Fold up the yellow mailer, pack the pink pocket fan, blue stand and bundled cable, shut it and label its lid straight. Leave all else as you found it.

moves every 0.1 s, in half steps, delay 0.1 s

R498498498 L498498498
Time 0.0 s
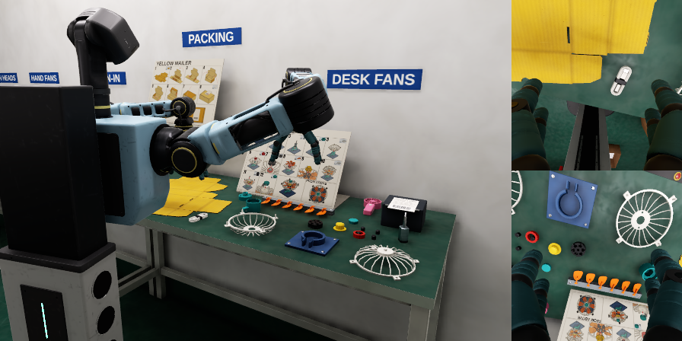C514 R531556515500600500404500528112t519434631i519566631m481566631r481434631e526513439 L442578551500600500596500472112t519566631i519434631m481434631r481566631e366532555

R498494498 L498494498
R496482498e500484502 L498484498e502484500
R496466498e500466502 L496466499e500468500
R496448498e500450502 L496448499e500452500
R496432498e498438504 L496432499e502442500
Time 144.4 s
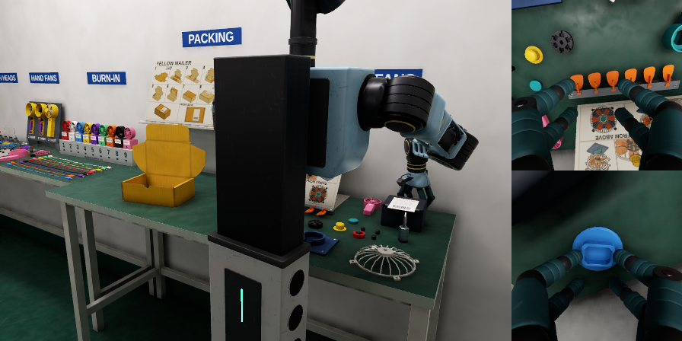C514 R642609559512599508447500585033t519477631i519526631m481521631r481479631e624542480 L542573547500600500422500562044t519530631i519470632m481470631r481529631e474534577

Ri500499500m500495500r500504500
Rm500495500r500505500
R498498498m500495500r500505500
Rt500499500m500495500r500505500
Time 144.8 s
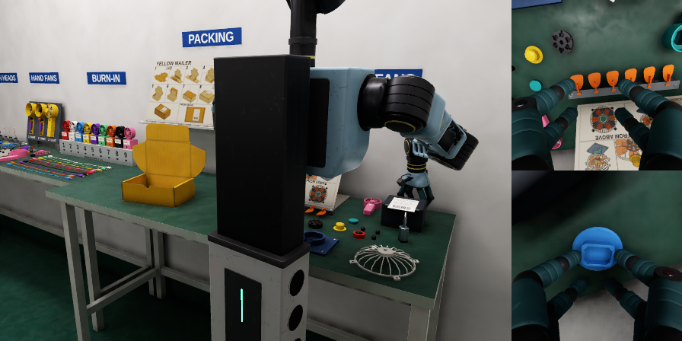C514 R642609559512599508447500585033t519476631i519526631m481515631r481483631e624542480 L542573547500600500422500562044t519530631i519470632m481470631r481529631e474534577

Rm500495500r500505500
Rm500495500r500505500
Rm500495500r500505500
Rm500495500r500505500
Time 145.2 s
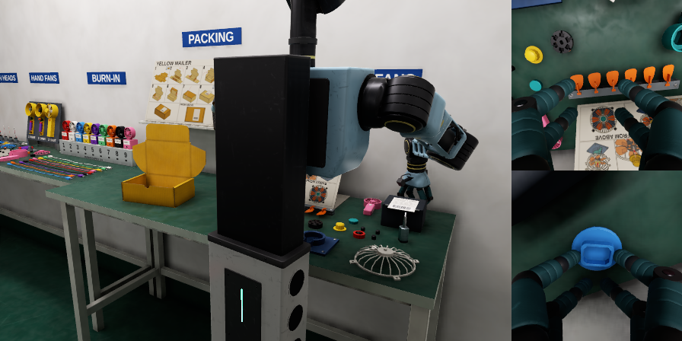C514 R642609559512599508447500585034t519475631i519525631m481510631r481489631e624542480 L542573547500600500422500562044t519530631i519470632m481470631r481529631e474534577

Rm500495500r500505500
Rr500505500
Rt500503500i500494499m500496498r500504498
Rt500504500m500498499r500504499
Rt500501500i500498499
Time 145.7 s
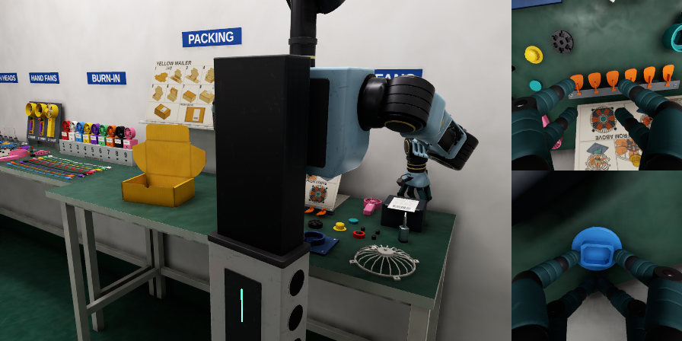C514 R642609559512599508447500585032t519476631i519524631m481506632r481493632e624542480 L542573547500600500422500562044t519530631i519470632m481470631r481529631e474534577

Rt500502500i500495499m500493498r500506498
Rt500502499m500493497
Rt500503499i500494499m500492497r500507497
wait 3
R500482498
R498464498
R498434498
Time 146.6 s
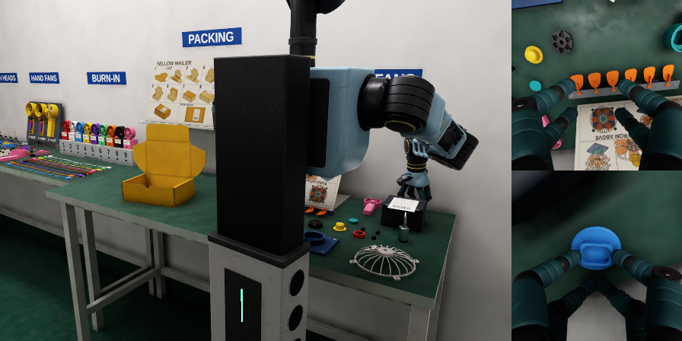C514 R642607559512599508447500585026t519478630i519520631m481506632r481493631e625542479 L542573547500600500422500562044t519530631i519470632m481470631r481529631e474534577

R499412496i500497499
R501388496t500501500
R499374492t500503501i500497501m500499500r500503500 L504500499
R492378467498496502500 L530502504500498500500
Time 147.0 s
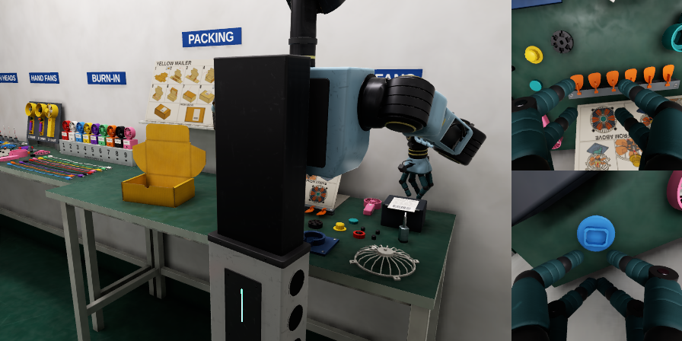C514 R642592559512599508447499585021t519480630i519517630m481506632r481493632e629537478 L542573547500600500422500562044t519530631i519470632m481470631r481529631e474534577

R486396438498490502500t500503501 L561506510500496500500e558500505
R480426403495484505500t500504500i500496500r500503499 L595508516500494500500e586492507
R479454382493480505500t500505500i500495500 L612510521500492500500e600490503
R482478403493484505500t500505500i500495500m500497499e534500422 L591508516
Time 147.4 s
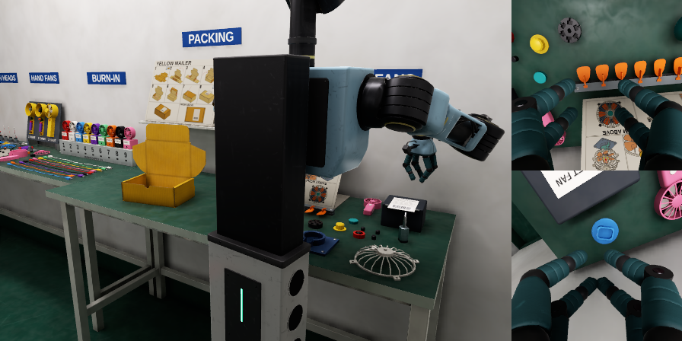C514 R639578548510599508442499581013t519484631i519514631m481507632r481493632e636534467 L553574549499600499420500560044t519530631i519470632m481470631r481529631e484533578

R488492438t500505500i500495500e520496454
Rt500505500i500495500
Rt500505500i500495500
Rt500505500i500495500
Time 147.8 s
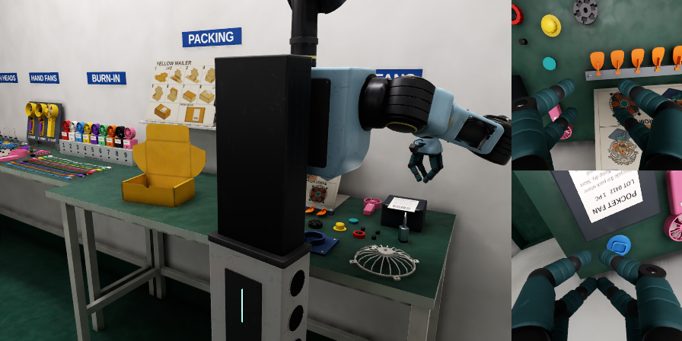C514 R638577540508599506438500579002t518490631i519508631m481507632r481493632e639534461 L560575551499600499419500559044t519530631i519470632m481470631r481529631e490533578

Rt500505500i500496500
Rt500502499i500497499m500494497r500506497
R500500500i500497498
R501500510500502498500t500494500i500505500m500503499r500497499
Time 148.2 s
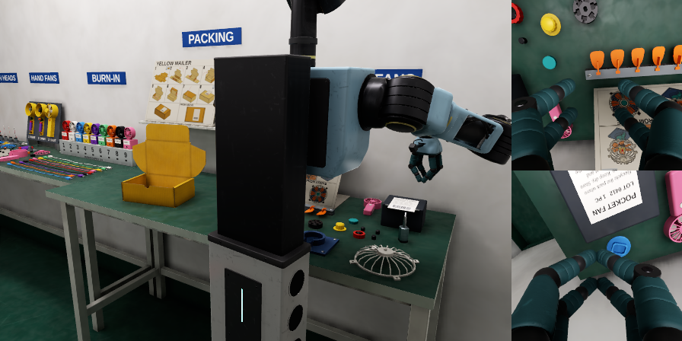C514 R638577540508600506438501579000t518493631i519506631m481506632r481494632e639534461 L560575551500600500419500559044t519530631i519470632m481470631r481529631e490533578

R503502525502506498500t500484501i500517501m500516500r500483500
R505504537502508498500t500479500i500523500m500523499r500477499
R508508547502510498500t500483500
R509508554502512496500i500512499r500487499
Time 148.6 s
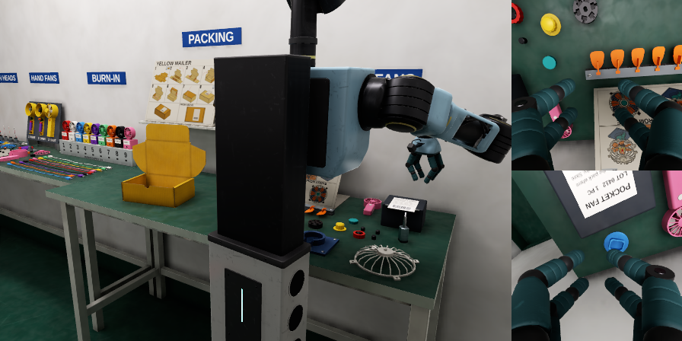C514 R639578545509599506441500581035t519474631i519525631m481524632r481476631e637534466 L560575551500600500419500559044t519530631i519470632m481470631r481529631e490533578

R509510558502512496500
R509514558504512497500
R507524553504512497500r500499500
R506536543
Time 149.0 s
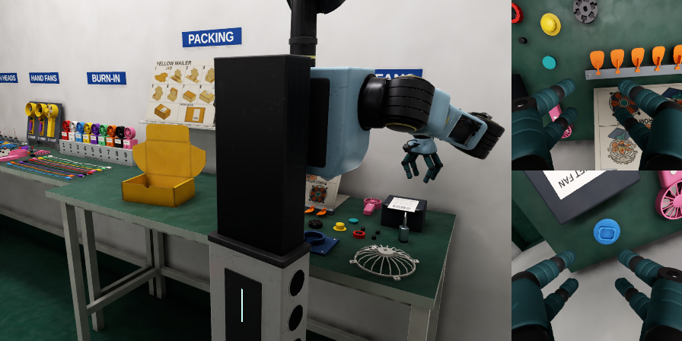C514 R641580554511599506446500584043t519471631i519530631m481530631r481470631e633533474 L560575551500600500419500559044t519530631i519470632m481470631r481529631e490533578

R506548531502508498500
R504556519502504498500
R501560510
R501558504
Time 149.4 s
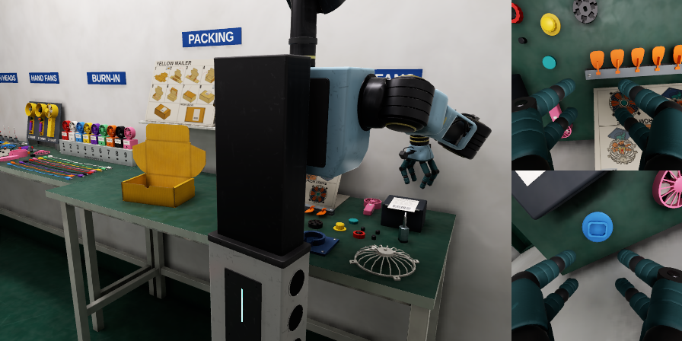C514 R642588558511599507449500586043t519471631i519530631m481530631r481470631e629535478 L560575551500600500419500559044t519530631i519470632m481470631r481529631e490533578

R500552502
R500544500
R500536498
hold
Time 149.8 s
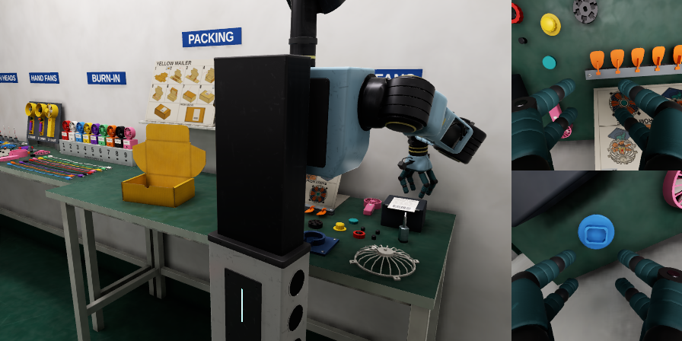C514 R642596559512599507449500586043t519471631i519530631m481530631r481470631e627538479 L560575551500600500419500559044t519530631i519470632m481470631r481529631e490533578

hold
hold
R498500498
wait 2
R498520498
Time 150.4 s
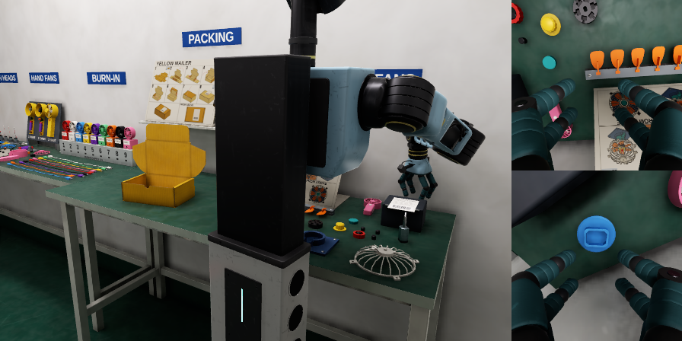C514 R642598559512599507449500586043t519471631i519530631m481530631r481470631e627539478 L560575551500600500419500559044t519530631i519470632m481470631r481529631e490533578

R498540498
R498550498
R498548498
R500544498
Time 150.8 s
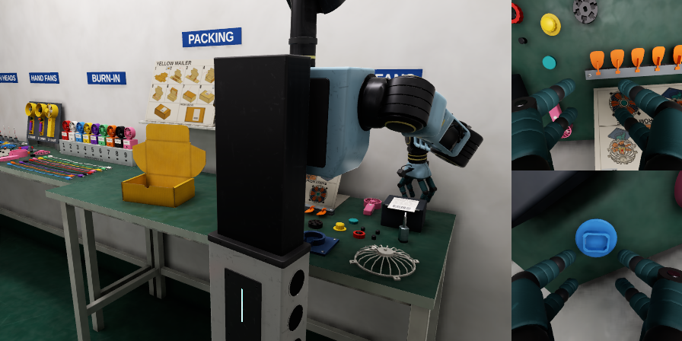C514 R642603559512599507449500586043t519471631i519530631m481530631r481470631e625541479 L560575551500600500419500559044t519530631i519470632m481470631r481529631e490533578

R498538498
R498526498
R498514498
hold
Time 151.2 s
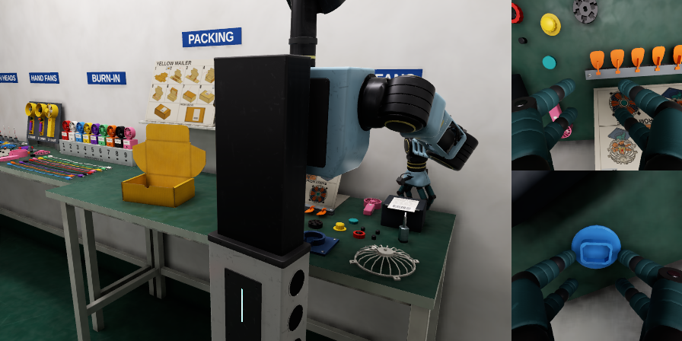C514 R642609559512599507449500586043t519471631i519530631m481530631r481470631e624543480 L560575551500600500419500559044t519530631i519470632m481470631r481529631e490533578

Rt500506500i500495500m500495500r500505500
hold
Rt500506500
Rt500506500i500495500m500495500r500505500
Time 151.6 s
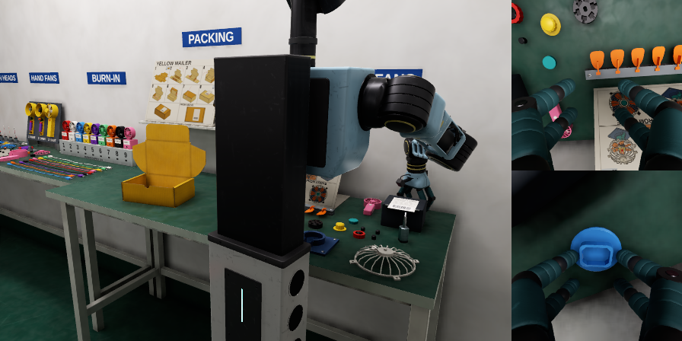C514 R642610559512599507449500586035t519475631i519527631m481526631r481473631e624543480 L560575551500600500419500559044t519530631i519470632m481470631r481529631e490533578

Rt500501500i500499500m500495500r500505500
Rm500495500r500505500
Rm500495500r500505500
Rm500495500r500505500
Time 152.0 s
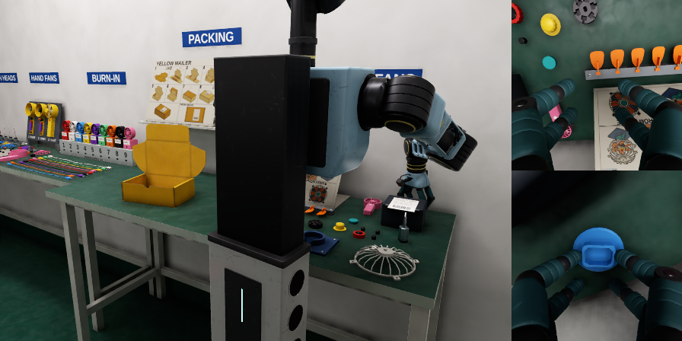C514 R642609559512599507449500586034t519476632i519527631m481521631r481478631e624543480 L560575551500600500419500559044t519530631i519470632m481470631r481529631e490533578

Rm500495500r500505500
Rm500495500r500505500
Rm500495500r500505500
Rm500495500r500505500
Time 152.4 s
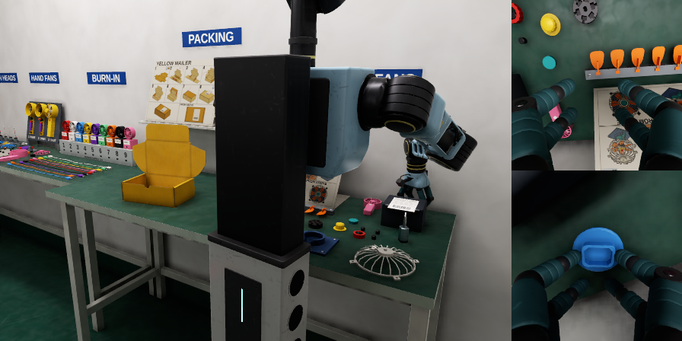C514 R642609559512599507449500586034t519476632i519526631m481516631r481484631e624543480 L560575551500600500419500559044t519530631i519470632m481470631r481529631e490533578

Rm500495500r500505500
Rm500495500r500505500
Rm500495500r500505500
Rm500495500r500505500
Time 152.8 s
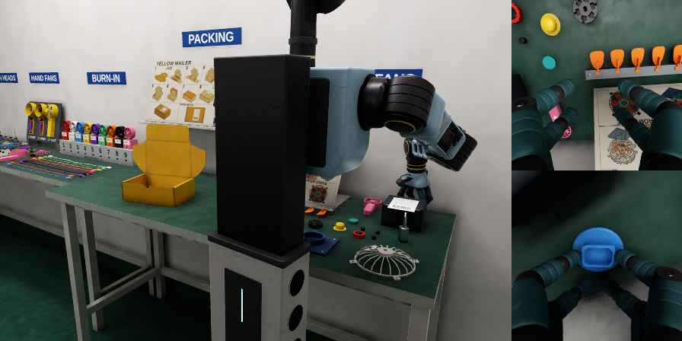C514 R642609559512599507449500586034t519476632i519526631m481510631r481489631e624543480 L560575551500600500419500559044t519530631i519470632m481470631r481529631e490533578

Rm500495500r500505500
Rt500502500m500499500r500501500
Rt500505499i500493499m500496498r500504498
Rt500507498i500490498m500493496r500507496
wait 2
